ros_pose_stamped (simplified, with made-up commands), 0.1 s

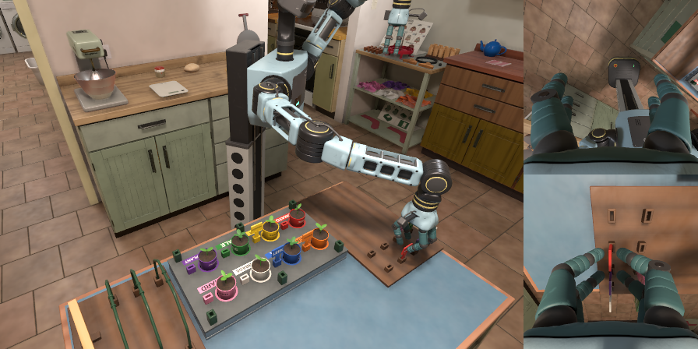R 579 -438 93, -1 0 -100, -82 57 1, 15, tips 19 -16 131, 19 16 131, -19 16 131, -19 -17 130. L 415 186 464, 0 0 -100, 0 -100 0, 112, tips 19 66 131, 19 -66 131, -19 -66 131, -19 66 131. Base. Camera 422 -1180 753, -30 77 -57, 93 37 1
right_pose: {position: {x: 0.5792, y: -0.4378, z: 0.0934}, orientation: {x: 0.462, y: -0.887, z: -0.002, w: 0.002}}
right_gripper: {position: 0.0153}
right_thumb: {thumb_x: 0.0188, thumb_y: -0.0160, thumb_z: 0.1306}
right_index: {index_x: 0.0186, index_y: 0.0156, index_z: 0.1310}
right_middle: {middle_x: -0.0186, middle_y: 0.0165, middle_z: 0.1307}
right_ring: {ring_x: -0.0186, ring_y: -0.0169, ring_z: 0.1304}
left_pose: {position: {x: 0.4148, y: 0.1860, z: 0.4642}, orientation: {x: -1.000, y: 0.000, z: 0.001, w: 0.000}}
left_gripper: {position: 0.1117}
left_thumb: {thumb_x: 0.0186, thumb_y: 0.0661, thumb_z: 0.1310}
left_index: {index_x: 0.0186, index_y: -0.0661, index_z: 0.1310}
left_middle: {middle_x: -0.0186, middle_y: -0.0661, middle_z: 0.1310}
left_ring: {ring_x: -0.0186, ring_y: 0.0661, ring_z: 0.1310}
base: {forward: 0.0000, left: 0.0000, turn_left: 0.000}

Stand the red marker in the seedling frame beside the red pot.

right_pose: {position: {x: 0.5781, y: -0.4368, z: 0.0744}, orientation: {x: 0.462, y: -0.887, z: -0.002, w: 0.002}}
right_gripper: {position: 0.0076}
right_thumb: {thumb_x: 0.0188, thumb_y: -0.0131, thumb_z: 0.1306}
right_index: {index_x: 0.0186, index_y: 0.0105, index_z: 0.1310}
right_middle: {middle_x: -0.0186, middle_y: 0.0124, middle_z: 0.1312}
right_ring: {ring_x: -0.0186, ring_y: -0.0145, ring_z: 0.1304}
left_pose: {position: {x: 0.4148, y: 0.1858, z: 0.4643}, orientation: {x: -1.000, y: 0.000, z: 0.001, w: 0.000}}
